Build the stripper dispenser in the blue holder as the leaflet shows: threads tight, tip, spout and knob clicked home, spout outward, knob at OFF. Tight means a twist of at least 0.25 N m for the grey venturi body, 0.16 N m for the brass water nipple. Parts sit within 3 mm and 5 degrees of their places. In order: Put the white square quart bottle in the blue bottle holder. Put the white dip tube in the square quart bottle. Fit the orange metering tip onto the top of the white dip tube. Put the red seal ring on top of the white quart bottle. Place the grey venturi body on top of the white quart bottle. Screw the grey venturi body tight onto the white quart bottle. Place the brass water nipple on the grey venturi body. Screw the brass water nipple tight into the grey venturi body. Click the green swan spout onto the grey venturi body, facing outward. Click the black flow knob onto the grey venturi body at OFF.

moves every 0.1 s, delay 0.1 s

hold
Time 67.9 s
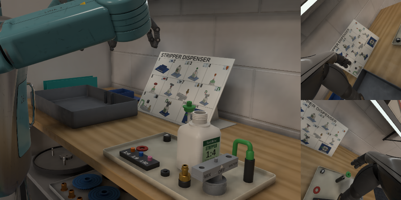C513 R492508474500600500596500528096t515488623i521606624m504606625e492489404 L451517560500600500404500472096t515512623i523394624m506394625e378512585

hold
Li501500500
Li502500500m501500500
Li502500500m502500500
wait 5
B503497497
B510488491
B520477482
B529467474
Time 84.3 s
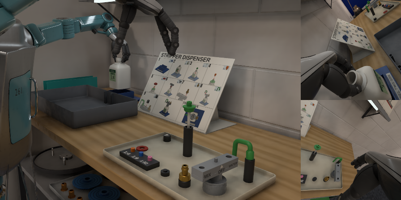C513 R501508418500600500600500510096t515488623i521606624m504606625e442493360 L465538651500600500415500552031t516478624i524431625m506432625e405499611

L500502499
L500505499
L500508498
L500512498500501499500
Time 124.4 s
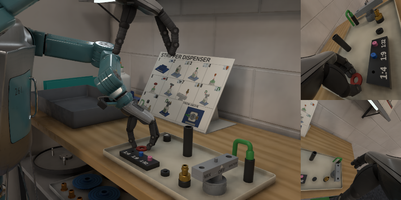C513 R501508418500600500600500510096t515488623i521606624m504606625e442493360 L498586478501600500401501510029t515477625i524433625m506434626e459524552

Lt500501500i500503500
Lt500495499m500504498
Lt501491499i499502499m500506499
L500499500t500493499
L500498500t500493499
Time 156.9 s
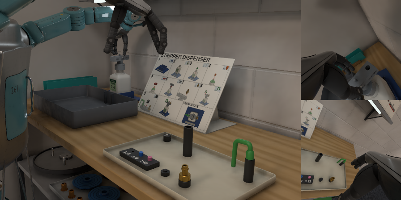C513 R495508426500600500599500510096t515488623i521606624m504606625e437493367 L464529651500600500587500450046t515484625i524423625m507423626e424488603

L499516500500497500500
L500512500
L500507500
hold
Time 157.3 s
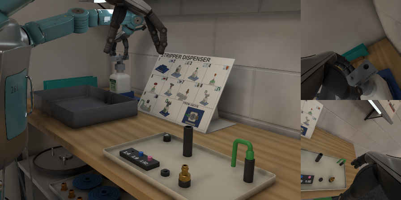C513 R495508426500600500599500510096t515488623i521606624m504606625e437493367 L464535651500600500589500455046t515484625i524423625m507423626e424491604

hold
hold
L499500499500498500500t500495500i500504500m500505500
L499500499500497500500
L500500500500499500500t500495500i500504500m500506500
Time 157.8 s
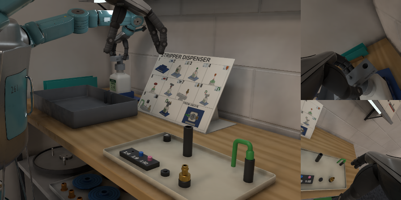C513 R495508426500600500599500510096t515488623i521606624m504606625e437493367 L464535651500600500590500456041t515481625i523425625m506425626e424491604

L500500500500502500500t500495500i500504500m500506500
Lt500495500i500504500m500506500
L500500500500501500500t500498500i500504500m500506500
Lt500500499i500504500m500500499
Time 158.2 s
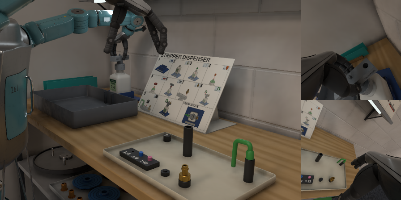C513 R495508426500600500599500510096t515488623i521606624m504606625e437493367 L464535650500600500589500455032t515478625i523429625m507431626e423491604

Li500504500m500500499
Lt500497499i500499500m500502499
L500500500500502500500t501488498i500503499m500507498
L500500500500510500500t502479495i499508498m499511497e487493506
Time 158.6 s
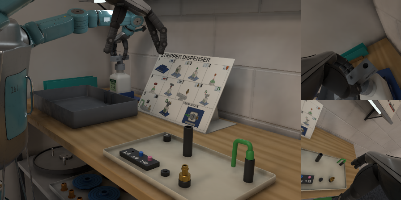C513 R495508426500600500599500510096t515488623i521606624m504606625e437493367 L464535651500600500589500455032t515478624i524431625m507432625e423491604

L500500500500520500500t502474493i499512497m499513496
L499500500500534500500
L500500501499546500500m500513495
L501501500499553500500e448516526
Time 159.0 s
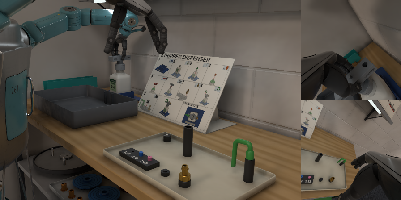C513 R495508426500600500599500510096t515488623i521606624m504606625e437493367 L464535651500600500559500419028t516476624i524432625m506433625e408488612

L501501500500555499500
L501500500500555499500
L500500500500555500500
L500501500500555500500
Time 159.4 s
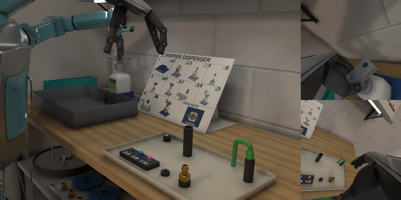C513 R495508426500600500599500510096t515488623i521606624m504606625e437493367 L464535651500600500493500400028t516476624i524432625m507433625e392497619

L500501500499556500500
L500501500499556500500
L500501500500555500500
L500501500500554500500
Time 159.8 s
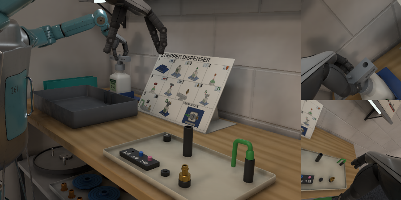C513 R495508426500600500599500510096t515488623i521606624m504606625e437493367 L465535651500600500423500436028t516476624i524432625m507433625e379509621

L500501500500554500500t500475492
L500501499500554500500
L500501499500552500500
L500500499500542500500
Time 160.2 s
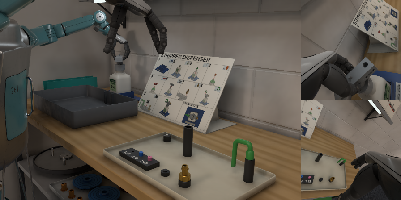C513 R495508426500600500599500510096t515488623i521606624m504606625e437493367 L464535650500600499402500518028t516476624i524432625m507433625e384504621

L500500499500530499500
L500500499500517499500
hold
hold
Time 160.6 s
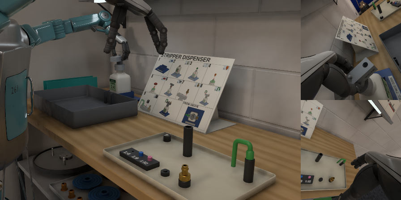C513 R495508426500600500599500510096t515488623i521606624m504606625e437493367 L465535650501600499411501545028t516476624i524432625m507433625e392500619

hold
L500500500500502501500t500486497i499506499m499507498
L500500500500503501500t500499500i500501500m500501500
Lt500501500i500499500m500499500
L500498500500501500500t500501500i500499500m500498500
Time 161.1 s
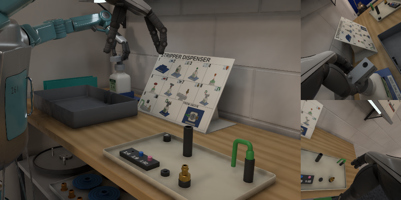C513 R495508426500600500599500510096t515488623i521606624m504606625e437493367 L465535650500600499412500547030t516477625i524432625m506432626e393500619

L500493500t500501500i500498500m500498500
L500487500500499500500t500502500i500497500m500498500
L500484500500494500500t500507500i500492500m500492500
L500486500500487500500t499505500i500494500
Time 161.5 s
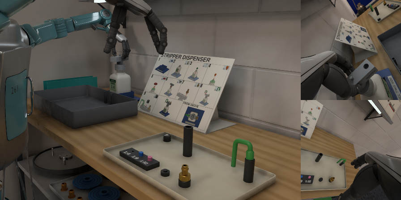C513 R495508426500600500599500510096t515488623i521606624m504606625e437493367 L465533650500600499412500547034t516479625i524429625m507430626e394499619

L500492501500473500500
L500497501500459500500
L500500500500450500500
L500500500500446500500
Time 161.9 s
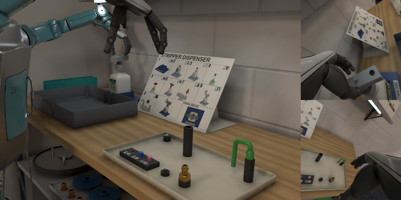C513 R495508426500600500599500510096t515488623i521606624m504606625e437493367 L464529651499600499400499503046t515484625i524423626m507423626e381505621

L500500500501444500500
L500499500501444499500
L500499500500444499500
L500500501500445500500
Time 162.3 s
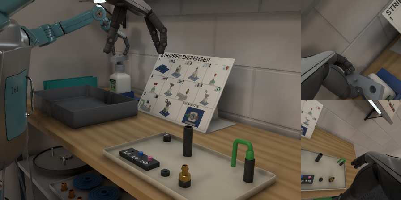C513 R495508426500600500599500510096t515488623i521606624m504606625e437493367 L464529650500600500429500430046t515484625i524423626m507422626e381506621

L501501501500445500500e530476495
L500500500500444500500
L499499500500444500500
L500501500500444501500e547474483
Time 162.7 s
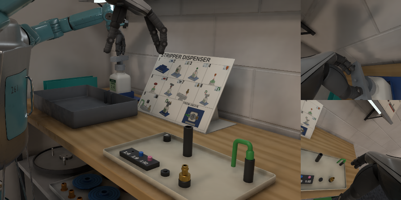C513 R495508426500600500599500510096t515488623i521606624m504606625e437493367 L464529651501600500501500400046t515484625i524423626m507422626e395496618

L500501500500444501500
L500499500500446501500e553483474
L500502499500453501500e550487471
L500503499501462501500e543491470
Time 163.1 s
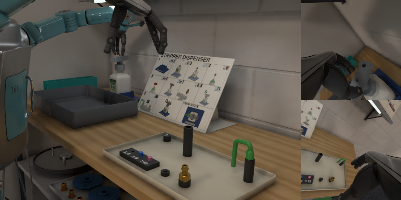C513 R495508426500600500599500510096t515488623i521606624m504606625e437493367 L464529651500600499572499431046t515484625i524423626m507422626e416489608

L500508500501476500500
L500513500501490499500
L499515501500497500500
L499511501
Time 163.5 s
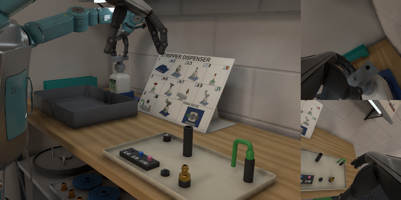C513 R495508426500600500599500510096t515488623i521606624m504606625e437493367 L464533650500600501589500455046t515484625i524423626m507422626e423490604

L501506500
hold
hold
hold
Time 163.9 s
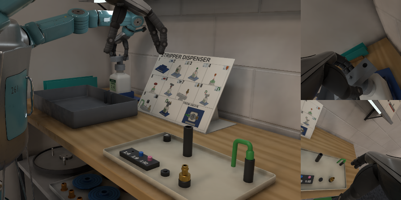C513 R495508426500600500599500510096t515488623i521606624m504606625e437493367 L464536651500600500589500455046t515484625i524423626m507422626e424491604

L500500500500499500500t500492500i500505500m500506500
L499500500500498500500
L499500500500499500500t500493500i500505500m500506500
L500500500500502500500t500499500i500505500m500506500
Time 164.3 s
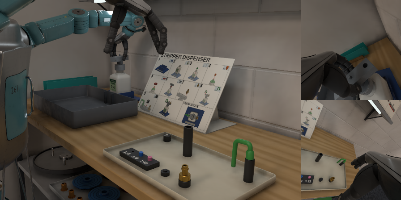C513 R495508426500600500599500510096t515488623i521606624m504606625e437493367 L464536651500600500590500457034t515477625i524428626m507428626e424491604

Li500505500m500506500
Li500506500m500506500
Lt500494499i500502500m500503499
Lt501483496i499505498m500506497
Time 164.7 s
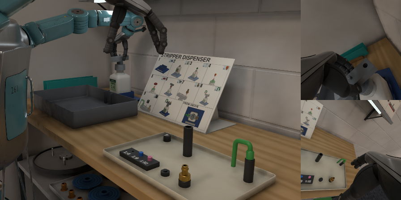C513 R495508426500600500599500510096t515488623i521606624m504606625e437493367 L464535651500600500589500455031t515479625i524432626m507433626e423491604

Lt502474493i498509497m499510495
L500500500500502500500t502473492i498512497m499512495
L500499500500509500500i499512497m499513495
L500499500500520500500
L500500500500535500500i499513496
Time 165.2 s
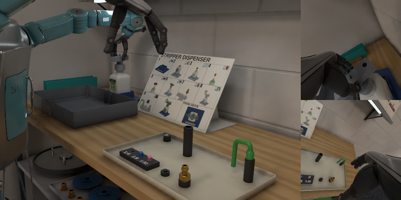C513 R495508426500600500599500510096t515488623i521606624m504606625e437493367 L464536651500600500587501450028t516476624i524432625m506433626e421490605

L499500500499546500500
L500500500499553499500
L501500500500555499500e448524523
L501500499500555500500
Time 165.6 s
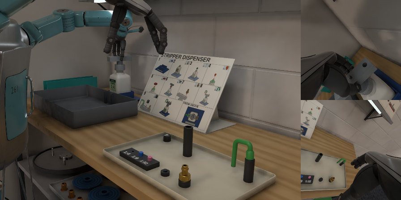C513 R495508426500600500599500510096t515488623i521606624m504606625e437493367 L464536651500600500542500409028t516476625i524432625m506433625e403491615

L500500500500555500500
L500500500499555500500
L500500500499555500500
L500500499500556500500
